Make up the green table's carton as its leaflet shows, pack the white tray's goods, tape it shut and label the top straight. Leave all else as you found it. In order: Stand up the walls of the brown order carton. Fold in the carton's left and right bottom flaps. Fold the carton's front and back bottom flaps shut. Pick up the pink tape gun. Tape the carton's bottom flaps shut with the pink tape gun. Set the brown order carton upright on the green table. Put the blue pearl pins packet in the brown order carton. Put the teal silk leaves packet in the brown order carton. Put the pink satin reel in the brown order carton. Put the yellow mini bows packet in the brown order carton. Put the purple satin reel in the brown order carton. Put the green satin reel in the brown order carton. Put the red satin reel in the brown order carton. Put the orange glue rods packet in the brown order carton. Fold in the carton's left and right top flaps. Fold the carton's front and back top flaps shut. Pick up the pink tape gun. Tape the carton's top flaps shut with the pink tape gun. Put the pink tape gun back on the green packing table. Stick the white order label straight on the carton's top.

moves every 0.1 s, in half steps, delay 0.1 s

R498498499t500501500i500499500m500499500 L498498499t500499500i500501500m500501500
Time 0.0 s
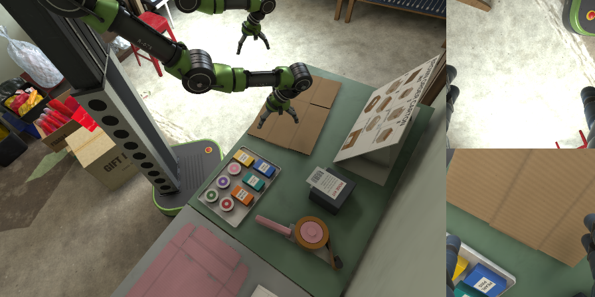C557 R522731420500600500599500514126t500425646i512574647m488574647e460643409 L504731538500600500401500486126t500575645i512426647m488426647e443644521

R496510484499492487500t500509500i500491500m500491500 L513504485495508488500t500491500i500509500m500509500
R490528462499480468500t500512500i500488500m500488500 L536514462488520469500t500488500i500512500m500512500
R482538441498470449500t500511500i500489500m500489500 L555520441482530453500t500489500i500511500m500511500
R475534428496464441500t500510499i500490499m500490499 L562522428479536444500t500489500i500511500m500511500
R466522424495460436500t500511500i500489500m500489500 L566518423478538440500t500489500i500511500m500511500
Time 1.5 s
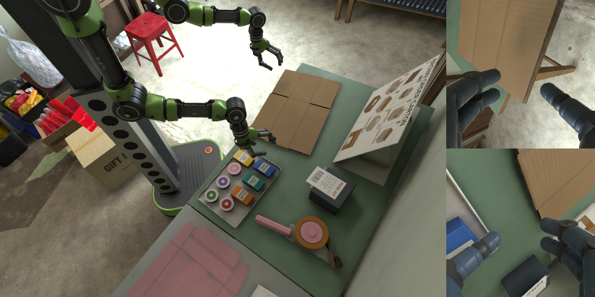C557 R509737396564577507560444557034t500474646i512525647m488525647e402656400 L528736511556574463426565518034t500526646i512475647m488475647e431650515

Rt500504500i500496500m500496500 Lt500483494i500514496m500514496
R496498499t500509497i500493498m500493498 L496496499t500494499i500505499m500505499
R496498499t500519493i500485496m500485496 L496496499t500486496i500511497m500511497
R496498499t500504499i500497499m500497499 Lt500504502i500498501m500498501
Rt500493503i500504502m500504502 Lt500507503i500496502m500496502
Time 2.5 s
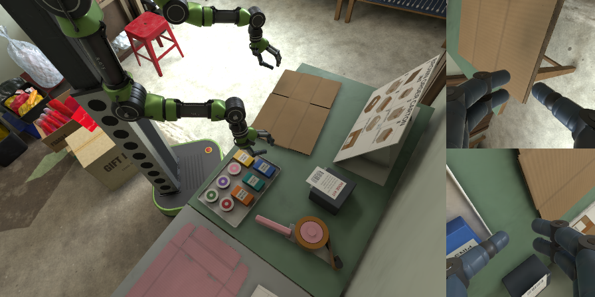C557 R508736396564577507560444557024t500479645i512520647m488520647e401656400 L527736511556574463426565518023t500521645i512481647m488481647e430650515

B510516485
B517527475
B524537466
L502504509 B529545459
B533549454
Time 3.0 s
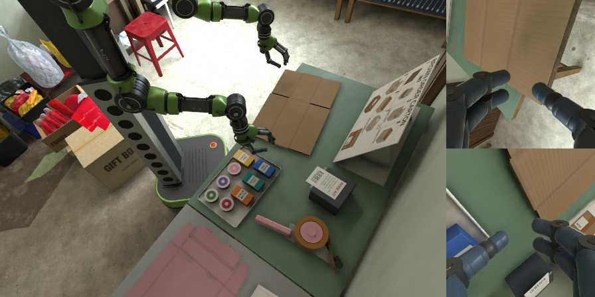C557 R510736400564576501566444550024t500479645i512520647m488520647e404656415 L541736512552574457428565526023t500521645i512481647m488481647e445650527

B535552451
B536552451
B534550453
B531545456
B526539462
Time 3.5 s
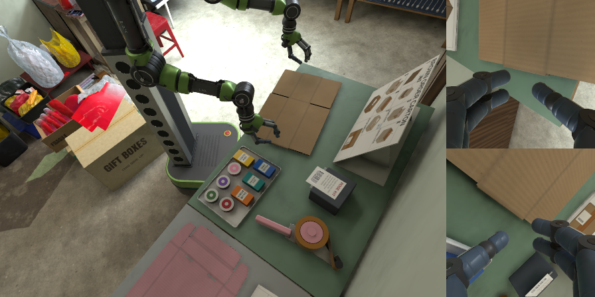C557 R515736408563577489574444538024t500479645i512520647m488520647e413656441 L566736513543574448434565538023t500521645i512481647m488481647e473650543

B520531471
B513522480
B506511490
hold
hold
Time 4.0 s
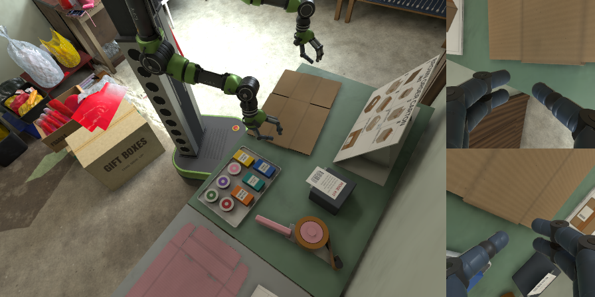C557 R517736410562577485576444533024t500479645i512520647m488520647e417656450 L574736512540574446437565542023t500521645i512481647m488481647e484650548

hold
hold
hold
hold
hold
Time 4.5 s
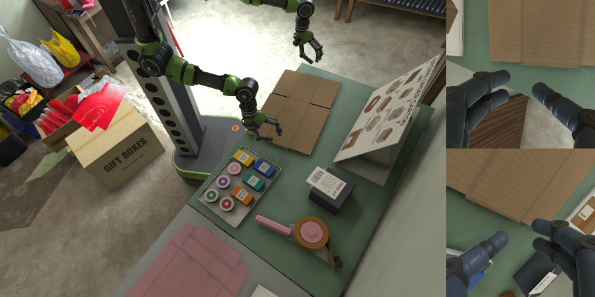C557 R517736410563577485576444533024t500479645i512520647m488520647e418656449 L574736511540574446437565542023t500521645i512481647m488481647e484650548

hold
hold
hold
hold
hold
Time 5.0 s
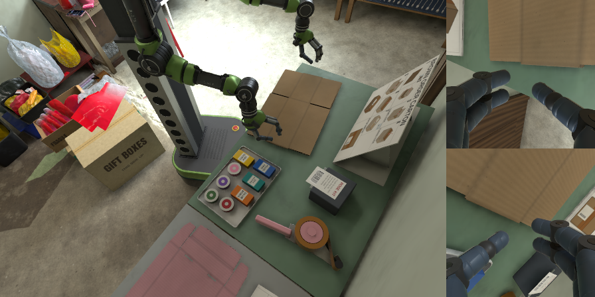C557 R517736410563577485576444533024t500479645i512520647m488520647e417656450 L574736511540574446437565542023t500521645i512481647m488481647e484650548

R497522497 L499524498
R493546494500502500500 L498546493
R493564496 L496564491500502500500
R496566501 L497566489
R502550509 L492550485
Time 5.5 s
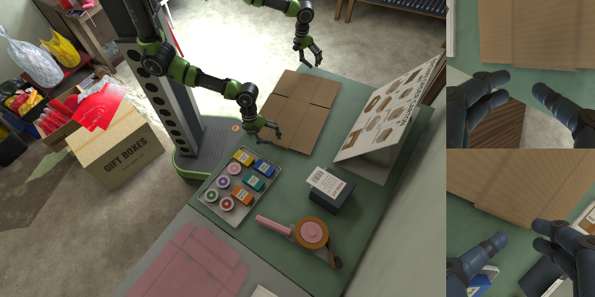C557 R516745409562577485576444532024t500479645i512520647m488520647e420656449 L574745510539574446437565543023t500521645i512481647m488481647e490647547

R508528517 L487530482
R507502519 L486512483
R504484514 L489504487500502500500
R499470504 L491500489501506498500
R497466497 L489498487501512498500
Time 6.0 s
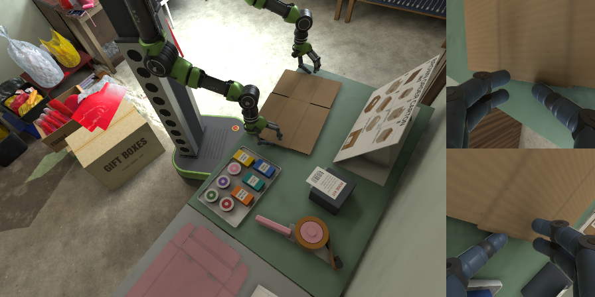C557 R517747411562577484577445533027t500476646i512520647m488520647e421657448 L572749507539574445438565544023t500521645i512481647m488481647e492646545

R496460493t500504499 L485498479501516496500
R494460492t500505499 L484498477501518496500
R495468494t500506499 L487498482501514496500t500501501
Rt500507499 L489498487
Rt500508498
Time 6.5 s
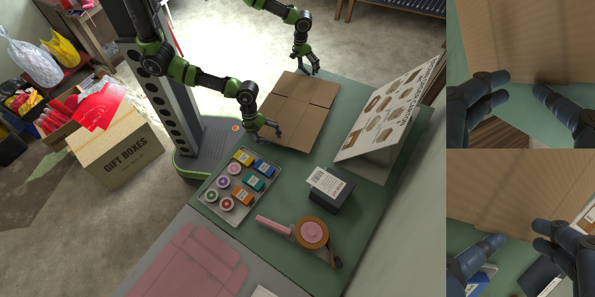C557 R516740409562577484577445533028t500475646i512520647m488520647e418656449 L570748504536574443444566550024t500522646i512481647m488481647e491647544

Rt500509498
hold
Rt500510498
R501488502t500510497 L491500489500506500500t500499500
R501468498t500510497 L485500481501514498500
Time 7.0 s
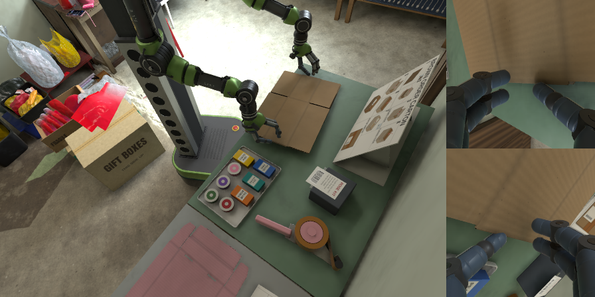C557 R516740409562577484577445533026t500477646i512520647m488520647e418656449 L570748504536574443445566551024t500522646i512481647m488481647e491647544

R499446496t500510497 L478498469501524496500
R499428498 L473498457502532494500
R498420499 L470498452502538492500
R501418504 L468498451503542490500
R505422512 L470500454503544490500
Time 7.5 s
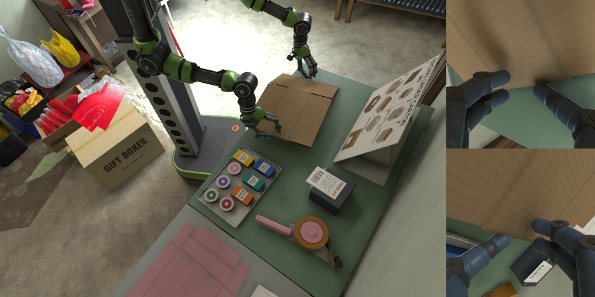C557 R516726408562577484577445533021t500482644i512520647m488520647e415656451 L566748497526574438461567564025t500522646i512481647m488481647e490647542

R510428517t500504499 L472500459503544490500t500498499
R513432527t500502500 L475500464503540490500t500498499
R519436535t500502500 L473504463502534492500
R527442551t500502500 L474508468504524495500t500499500i500497502
R536454569 L476512474
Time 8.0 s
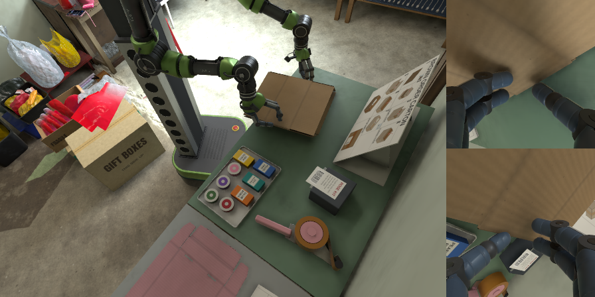C557 R518712413562577483577445533024t500479646i512520647m488520647e414656450 L563746490515573434483568571021t500521645i512485643m488481647e489647540

R544468579 Li500493505
R547484584500498500500 L477520485t500501500i500490507
R548498585497498503500 L471522508503504503500t500506500i500479509m500494500
R548508587493498504500 L464520544i500474510
R547518584490498507500t500499501 L470502577t500504500i500471508
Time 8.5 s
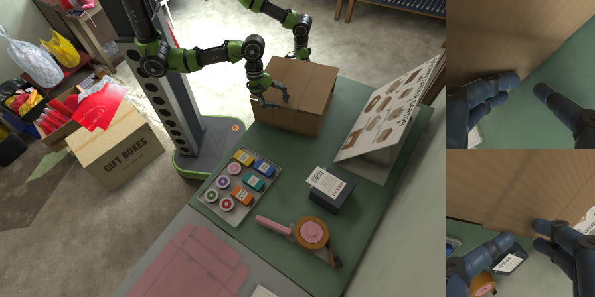C557 R527707428560577480578448535015t500488642i512520647m488520647e421657447 L561747493512573433485568572029t500525645i512480647m488477647e488648541

R544518577485500508500t500493503 L469482599i500479503m500498500
R539520576483500510500t500495502i500498500 L453470611i500492501
R535526575480500511500t500496501 L437468611i500507498
R535532573480500511500t500497500i500497500 L430466607i500512497
R534538568480500511500i500497500 L426464604i500511497
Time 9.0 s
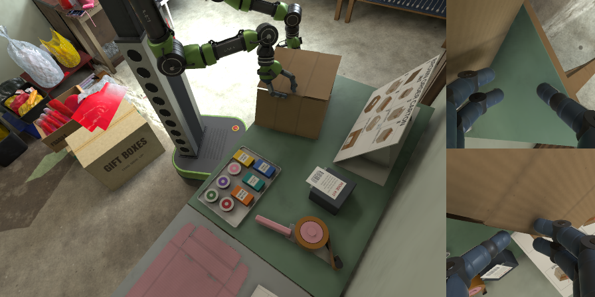C557 R535711443556578471581458541024t500480645i512521646m488520647e434656448 L552742514513574434486567573037t500526645i512469648m488475647e469655551

R528536554485500510500i500497500 L425464601
R516524532i500497500 L424464599
L435470581
L456480550
R498500499
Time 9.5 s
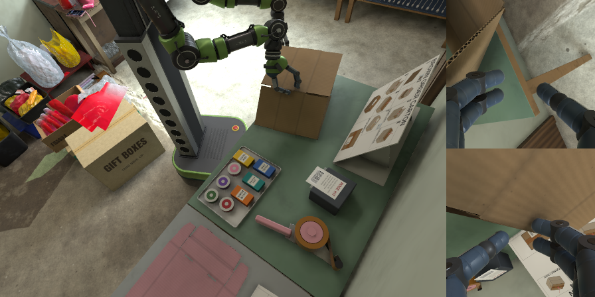C557 R539715450552578466583464543024t500479645i512520647m488520647e442655451 L539736532513574434486567573034t500526645i512475646m488475647e452657555

hold
R494492486505500497500
R479476458512500493500
R463462433518500488500
R451458417522500488500
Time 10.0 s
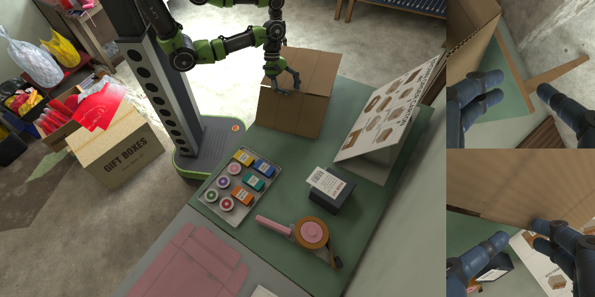C557 R537713445554579470581459541024t500479645i512519647m488520647e437656449 L538736533513574434486567573034t500526645i512475646m488475647e451657555

R447462410522500488500
R446468405523500486500
R445468409520500487500
R442460419515500490500
R449458439510500493500i500501500
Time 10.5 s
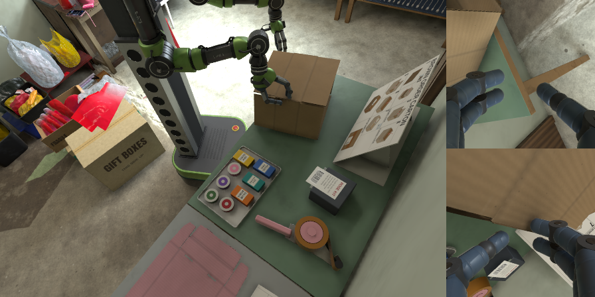C557 R526705427561577483577446534023t500479645i512518647m488520647e419656447 L538736533513574434486567573034t500526645i512475646m488475647e451657554

R466470465
hold
Ri500501500
hold
hold
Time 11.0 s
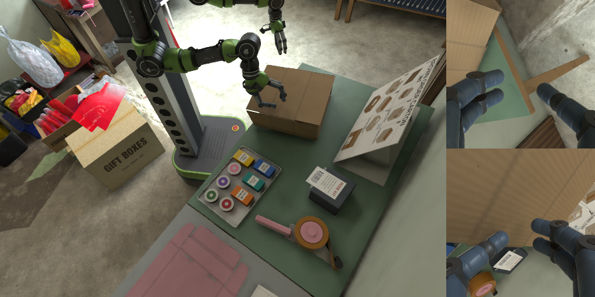C557 R522702423563576485576444533024t500479645i512520647m488520647e415656448 L538736533513574434486567573034t500526645i512475646m488475647e451657555

hold
hold
hold
hold
hold
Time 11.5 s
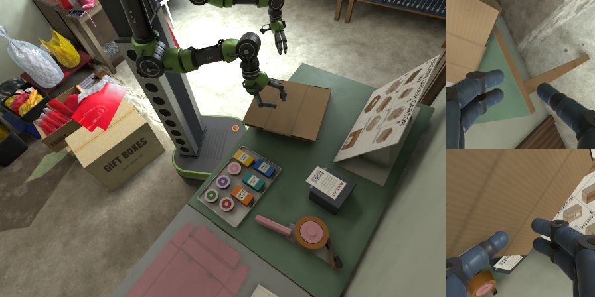C557 R522702423563576484576444533024t500479645i512520647m488520647e415656448 L538736533513574434486567573034t500526645i512475646m488475647e451657555

hold
hold
hold
hold
hold
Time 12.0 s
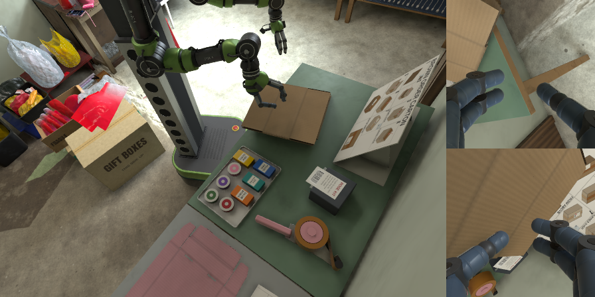C557 R522702423563576484576444533024t500479645i512520647m488520647e415656448 L538736533513574434486567573034t500526645i512475646m488475647e451657555

Rt500496500i500504500m500504500 L499474502t500499500i500501500m500502500
L499450502t500495499i500504499m500504499
L499432502t500498500i500502500m500502500
L498430499t500501500i500500501m500499500
L498448499i500499500
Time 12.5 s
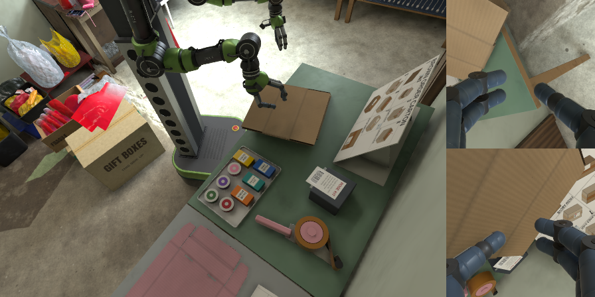C557 R522702423563576484576444533032t500475645i512524647m488524647e415656448 L538727533513574435486567573030t500524645i512477646m488477647e449657554

L498470499t500501500i500499500m500499500
hold
hold
hold
hold
hold
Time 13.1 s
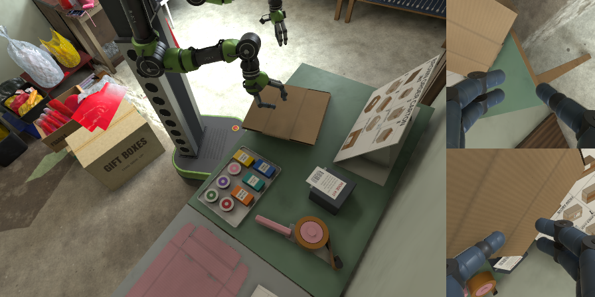C557 R522702423563576484576444533032t500475645i512524647m488524647e415656448 L538723533513574434486567573032t500525645i512476646m488476647e448657554

hold
R498500499 L500500500
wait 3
B500500499
B499499491
B498498476
B497496460
B496495447
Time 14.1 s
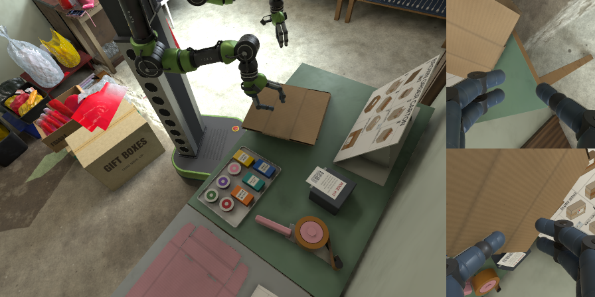C557 R517702418562576481578444529032t500475645i512524647m488524647e410656448 L539724527510574434489567573032t500525645i512476646m488476647e451657552

B495494437
B495494433
R498498499 B495494434
B496495439
B496495449
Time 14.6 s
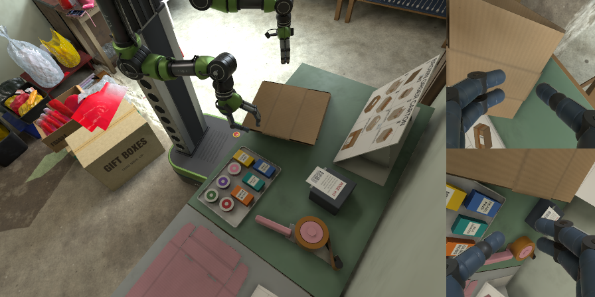C557 R490702394556576468582444510032t500475645i512524647m488524647e393656449 L537723495494574433507567574032t500525645i512476646m488476647e458657540

B497497463
B498498480
hold
hold
hold
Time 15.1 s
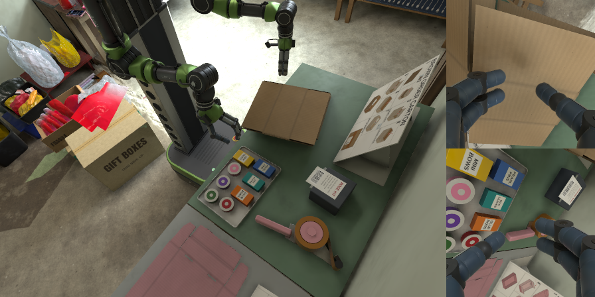C557 R478702387552576462583444502032t500475645i512524647m488524647e389656450 L534723483488574434514567573032t500525645i512476646m488476647e459657537

hold
hold
hold
R494514513522508488500 L477496500504474493500
R492530527543518475500 L458494500508448488500
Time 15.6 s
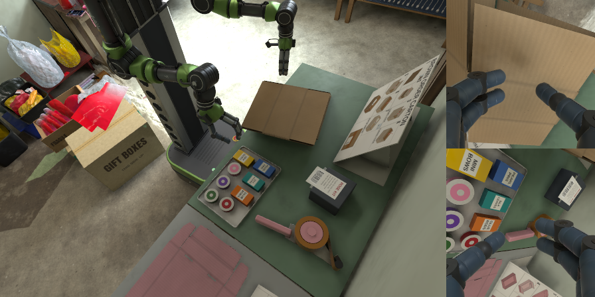C557 R479702387553576463583444502032t500475645i512524647m488524647e388656450 L535723484488574434513567573032t500525645i512476646m488476647e458657537

R490542535560526465500 L439494501508428479500
R489546538565530461500 L434492504505422474500
R491550537567532461500 L432496505498420470500
R493554540569534462500 L436500506490422468500
R497554539569536464500 L441506508481426465500
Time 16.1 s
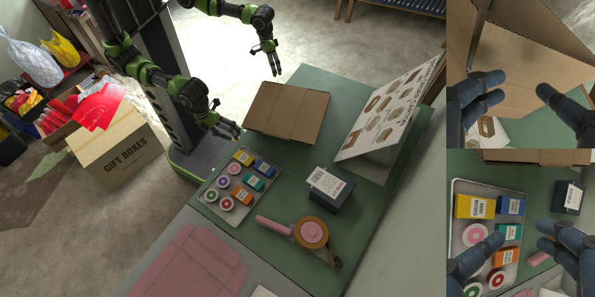C557 R478711395566573483564433462032t500475645i512524647m488524647e387655455 L524723484532575442486564575032t500525645i512476646m488476647e438652553

R500552542569538464500 L449508510471428465500
R502550544566538465500 L454510510458434465500
R502548544566538465500 L457510506449438469500
R501544546566540465500 L462506503438444476500
R503540547566540467500 L466504496432450483500
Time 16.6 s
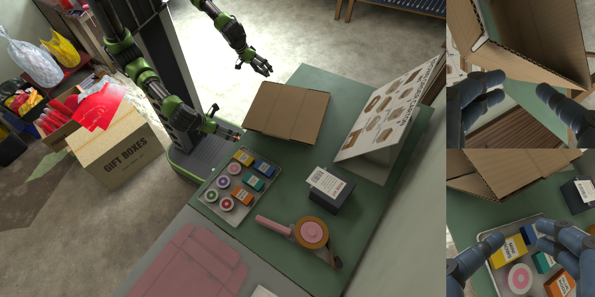C557 R478722404581559495532450420032t500475645i512524647m488524647e389655458 L515724486573549453473584546032t500525645i512476646m488476647e441647574

R504536545566540467500 L469502491427454492500
R506532545566540467500 L472500488425458499500
R505526541566542467500 L477500485425460508500
R505520541566542467500 L480500484423460513500
R504516537568542467500 L485504481425462516500
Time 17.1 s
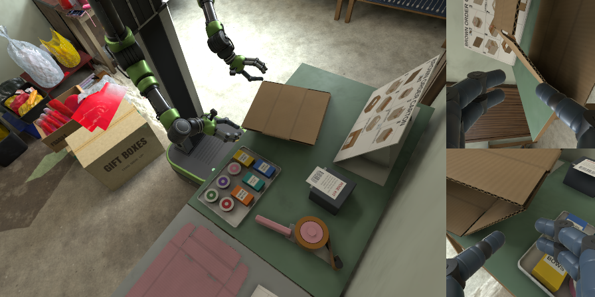C557 R480728413591540493497490401032t500475645i512524647m488524647e389655459 L510723484589524461470595490032t500525645i512476646m488476647e454647578

R505510533568540467500 L490508478424462518500
R507506527567538469500 L495514474426462520500
R508504521569536470500 L500516471427466521500
R512504518571534470500 L500512477447476516500
R515502515568532472500
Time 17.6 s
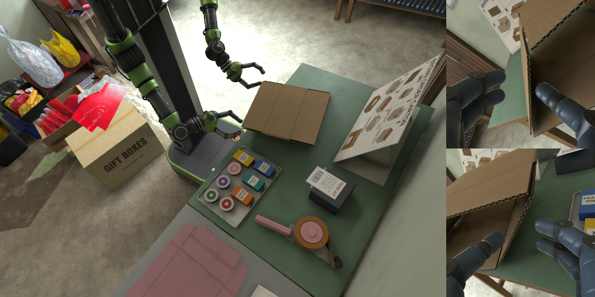C557 R482730419595525482474540412032t500475645i512524647m488524647e390656454 L509725479595519474469571437032t500525645i512476646m488476647e459650572

R510502509549522481500
L500500500496498501500
hold
R500498500502502499500
hold
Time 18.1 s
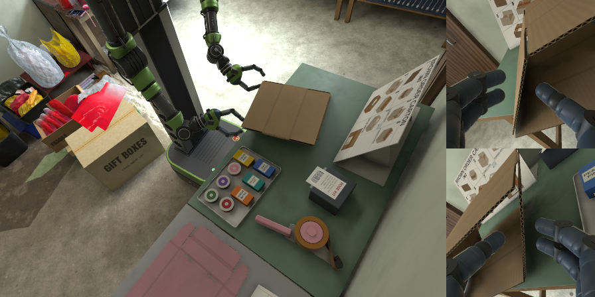C557 R484730421595520477470564430032t500475645i512524647m488524647e392656451 L509726478595520476469564430032t500525645i512476646m488476647e459650571

hold
hold
R524508495502500499500 L523508494502500499500
R546514490505500497500 L546516486505500497500
R562516487 L559518482
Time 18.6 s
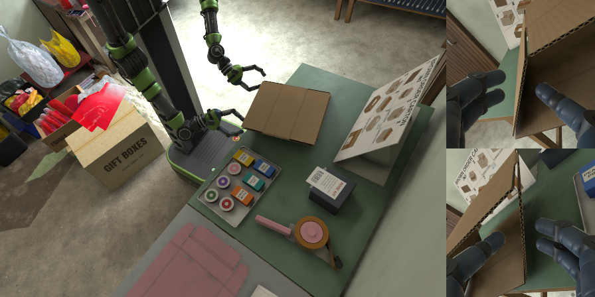C557 R487731420595519477470565431032t500475645i512524647m488524647e395657447 L512727477595519477470565430032t500525645i512476646m488476647e457651569

R560514486 L559516484
R542510491 L541508489
L522504496
L506500500
Rt500504500i500496500m500496500 Lt500497500i500504500m500504500
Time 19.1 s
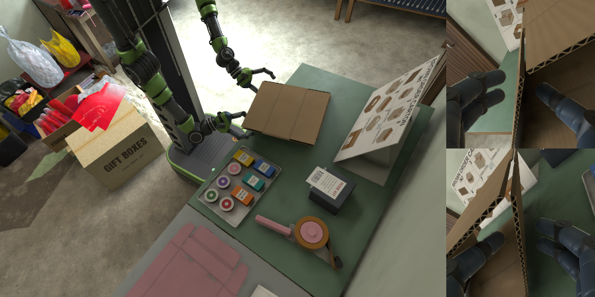C557 R495733418595519477470566431032t500475645i512524647m488524647e405656440 L520729474595519477470566431032t500525645i512476646m488476647e452652564

Ri500495500m500495500 Lt500496500i500505500m500505500
Rt500504500i500495500m500495500 Lt500496500m500505500
Rt500504500i500495500m500495500 Lt500496500i500505500m500505500
Rt500504500i500495500m500495500 Lt500496500i500505500m500505500
Rt500504500i500495500m500495500 Lt500496500i500505500m500505500
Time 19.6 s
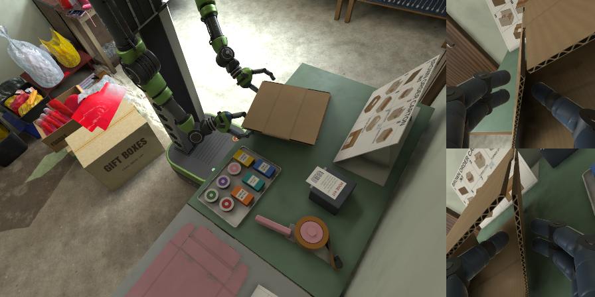C557 R495733418595519477470566431019t500481645i512517647m488517647e405656440 L520729475595519477470566431019t500519645i512483647m488483647e452652564

R498498499t500504500i500495500m500495500 Lt500496500i500505500m500505500
Rt500504500i500495500m500495500 Lt500496500i500505500m500505500
Rt500504500i500495500m500495500 Lt500496500i500505500m500505500
Rt500504500i500495500m500494500 Lt500496500i500505500m500505500
Rt500504500i500494500m500494500 Lt500496500i500505500m500505500
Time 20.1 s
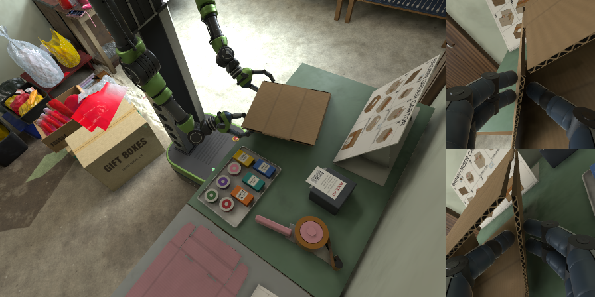C557 R495733418595519477470566431006t500487645i512510647m488510647e405656440 L520729475595519477470566431006t500513645i512489647m488490647e452652564

Rt500504500i500494499m500494499 Lt500496500i500505500m500506500
Rt500504500i500499499m500500499 Lt500496501i500505500m500500499
Rt500501500i500498499m500498499 Lt500498500i500500499
Rt500512494i500489495m500489495 Lt500489494i500509495m500511495
Rt500523486i500479489m500479489 Lt500477486i500519490m500521491
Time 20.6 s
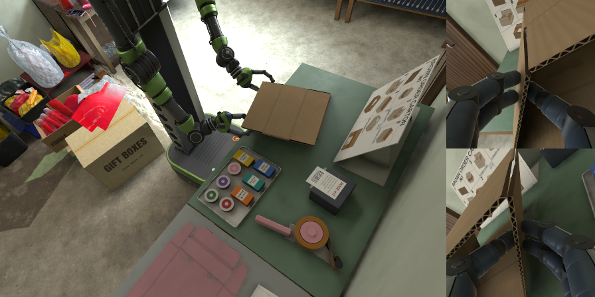C557 R495733418595519477470566431000t500490645i512507647m488507647e405656440 L520729475595519477470566431000t500509645i512492647m488492646e452652564

Rt500530480i500473485m500473485 Lt500471480i500527485m500527486
hold
Rt500528481 Li500525486
Rm500475486
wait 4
L498500499
hold
hold
R499484502498500506500 L499482502500500506500
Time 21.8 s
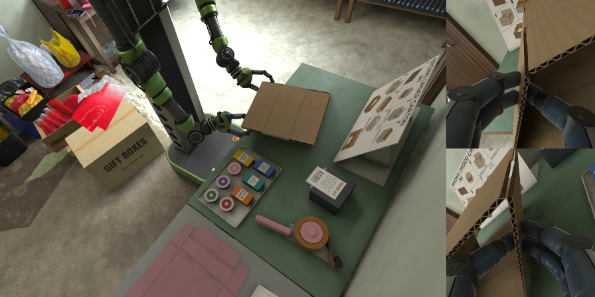C557 R495733418595519477470566431000t500492644i512506646m488506646e405656440 L520729475595519477470566431000t500508644i512494646m488494646e452652563

R499466504496500513500 L501464502498500514500
R497450503497500518500 L501448504496500520500
R494442505496500520500 L501440504496500522500
R495436503495500524500 L503434503495500524500
R499428504496500528500 L508428502494500527500
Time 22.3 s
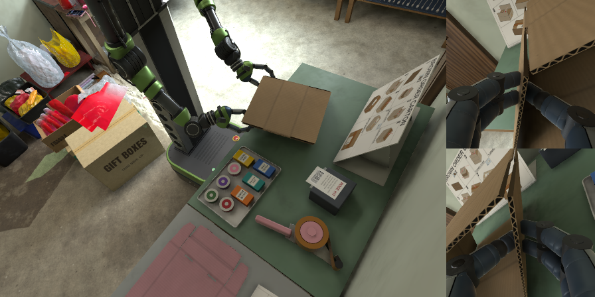C557 R495725419592531477462560430000t500492644i512506646m488506646e387656452 L521720476592531478463561430000t500508644i512494646m488494646e446650569

R501416502495498532500 L511418497494500534500
R502406501494498536500 L514408496493502538500
R502402499494498542500 L517404490492502543500
R505402497494500544500 L522406488491502545500t500473482m500526485
R508406494496500544500 L527410485492500548500
